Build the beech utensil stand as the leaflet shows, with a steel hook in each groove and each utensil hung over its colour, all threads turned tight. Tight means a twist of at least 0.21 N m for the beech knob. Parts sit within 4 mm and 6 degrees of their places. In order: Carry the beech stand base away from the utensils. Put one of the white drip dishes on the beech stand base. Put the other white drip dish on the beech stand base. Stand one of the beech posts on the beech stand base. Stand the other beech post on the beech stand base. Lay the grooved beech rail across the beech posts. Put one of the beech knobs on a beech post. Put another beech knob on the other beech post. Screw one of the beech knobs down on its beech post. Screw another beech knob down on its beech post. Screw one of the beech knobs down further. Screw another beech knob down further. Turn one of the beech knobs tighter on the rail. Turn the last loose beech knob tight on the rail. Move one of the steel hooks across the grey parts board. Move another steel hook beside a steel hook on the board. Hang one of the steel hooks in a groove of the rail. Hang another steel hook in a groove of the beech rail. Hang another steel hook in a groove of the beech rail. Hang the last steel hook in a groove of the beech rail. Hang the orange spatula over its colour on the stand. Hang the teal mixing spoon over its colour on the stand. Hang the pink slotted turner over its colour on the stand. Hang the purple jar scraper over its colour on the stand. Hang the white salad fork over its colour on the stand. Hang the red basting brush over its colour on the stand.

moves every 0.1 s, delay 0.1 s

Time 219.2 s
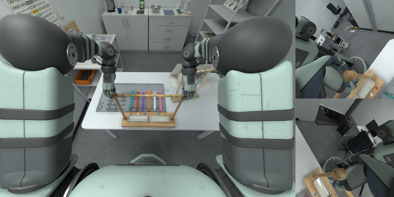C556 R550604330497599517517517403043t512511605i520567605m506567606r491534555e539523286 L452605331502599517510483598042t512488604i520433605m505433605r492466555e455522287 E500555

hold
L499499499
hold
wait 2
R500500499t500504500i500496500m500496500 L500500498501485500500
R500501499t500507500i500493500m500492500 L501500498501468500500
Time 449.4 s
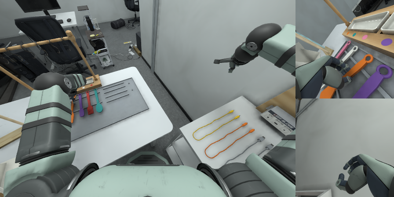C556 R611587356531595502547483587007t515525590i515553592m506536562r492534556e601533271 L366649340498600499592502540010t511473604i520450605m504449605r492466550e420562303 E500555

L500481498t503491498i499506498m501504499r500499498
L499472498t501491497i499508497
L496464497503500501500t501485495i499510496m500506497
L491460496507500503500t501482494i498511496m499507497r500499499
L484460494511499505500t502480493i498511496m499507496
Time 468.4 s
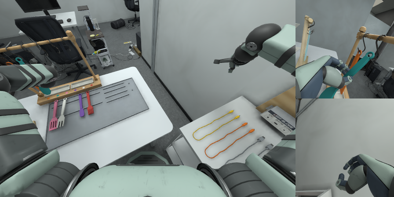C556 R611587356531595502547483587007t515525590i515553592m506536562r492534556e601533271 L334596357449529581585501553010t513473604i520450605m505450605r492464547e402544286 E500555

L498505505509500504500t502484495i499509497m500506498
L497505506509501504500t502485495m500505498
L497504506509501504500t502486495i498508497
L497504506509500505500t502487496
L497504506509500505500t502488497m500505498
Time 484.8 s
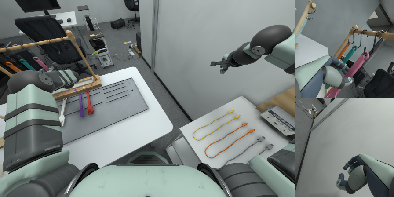C556 R592585352517598512528484595007t515525590i515553592m506536562r492534556e606533264 L346600370452506587588498548018t513476605i519446605m506446605r492464547e411554297 E500555

R464496491502487508500 L510499480500500500500r500502506
R468496492502488507500 L508499487r500501505
R476497494501491505500e504506500 L504499493r500500504
R485498496500495503500
R493499498500498502500
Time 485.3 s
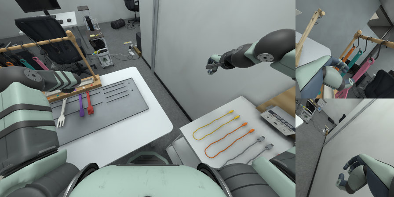C556 R575583349503599517510483598007t515525590i515553592m506536562r492534556e609535262 L350599363452506587587498548025t513480604i519442605m506442605r492466554e410550295 E500555

Lr500500501
hold
hold
hold
hold
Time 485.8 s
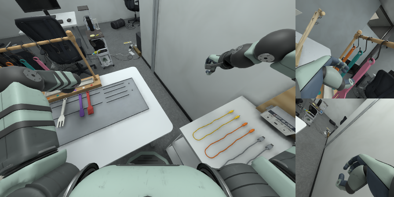C556 R574583349501599517509483598007t515525590i515553592m506536562r492534556e609535262 L349599363452506587587498548025t513480605i519442605m506442605r492466555e410550295 E500555

hold
B500500498
B497498490
B494496476
L502497498 B490493460
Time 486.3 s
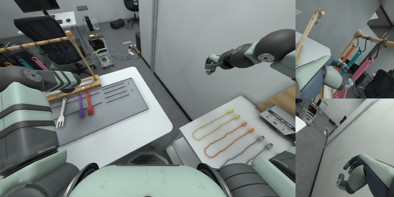C556 R574583349502599517509483598007t515525590i515553592m506536562r492534556e611535259 L350600362452506587587498548025t513480605i519442605m506442605r492466555e412550295 E500555

B487491447
B484490438
B482489431
B481489428
B481489428
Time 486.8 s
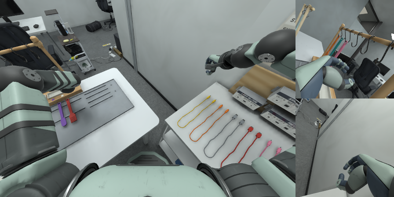C556 R574583349501599517509483598007t515525590i515553592m506536562r492534556e611535257 L349599363452506587587498548025t513480605i519442605m506442605r492466555e413550296 E500555

B483489431
B485490439
B487492450
B490494462
B494496477
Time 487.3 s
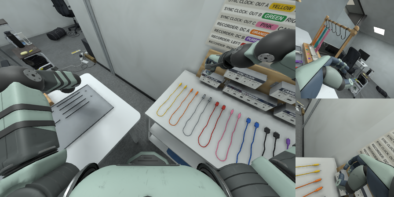C556 R574583349501599517509483598007t515525590i515553592m506536562r492534556e609535260 L349599363452506587587498549025t513480605i519442605m506442605r492466555e411550296 E500555

hold
R498500500
hold
hold
hold
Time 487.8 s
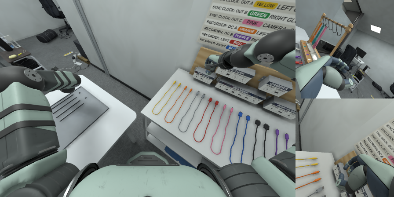C556 R574583349502599517509483598007t515525590i515553592m506536562r492534556e609535261 L350600363452506587587498548025t513480605i519442605m506442605r492466555e410550295 E500555

L499500493498499498500
L496504487495499496500
L491510479492498493500
L488513471489496490500
L487514467487495488500
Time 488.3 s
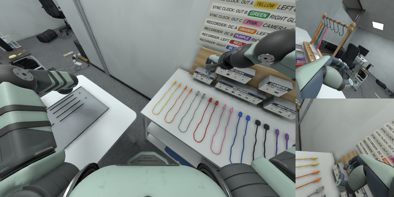C556 R574583349501599517509483598007t515525590i515553592m506536562r492534556e609535261 L347603357450517585586496551025t513480605i519442605m506442605r492466555e406545290 E500555

L487514466486496488500
L486515466486496488500
L486515466486496488500
L487515466486496488500
L487515466486496488500
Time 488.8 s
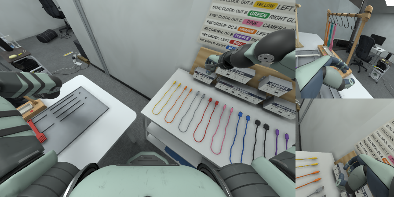C556 R574583349501599517509483598007t515525590i515553592m506536562r492534556e609535262 L340612339452548573580492559025t513480605i519442605m506442605r492466555e397539278 E500555

L486515467486496488500
L486515467486496488500
L486515467486495488500
L486515467487495488500
L485515467487496488500
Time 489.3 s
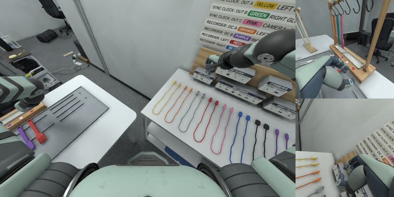C556 R574583349501599517509483598007t515525590i515553592m506536562r492534556e609535262 L332621321460575553574491567025t513480605i519442605m506442605r492466555e391539271 E500555

L485515467486496489500
L486514467486496489500
L486514467486496488500
L486515467486496488500
L485516467486496489500
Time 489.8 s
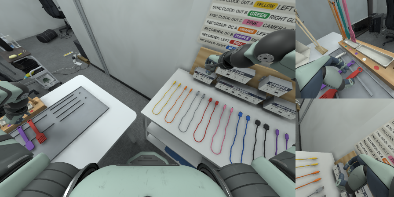C556 R574583349501599517509483598007t515525590i515553592m506536562r492534556e609535262 L325630303476593529567494574025t513480605i519442605m506442605r492466555e387544270 E500555

L485515468487496489500
L487513471488496490500
L490510477490497492500
L494507485494498495500
R501500499 L498503492497499497500
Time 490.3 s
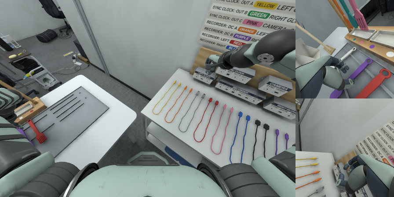C556 R574583349502599517509483598007t515525590i515553592m506536562r492534556e609535262 L318638288492599507561500579025t513480605i519442605m506442605r492466555e386555275 E500555

hold
hold
hold
L501504500500500501500
L501510500499500501500
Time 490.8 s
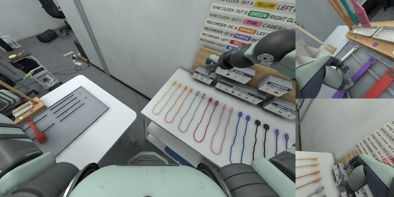C556 R574583349502599517509483598007t515525590i515553592m506536562r492534556e609536262 L318639287493600505561500579025t513480605i519442605m506442605r492466555e386556275 E500555

L500517500499500501500
L500521500499500501500
L500518499499500501500
L501512499
hold
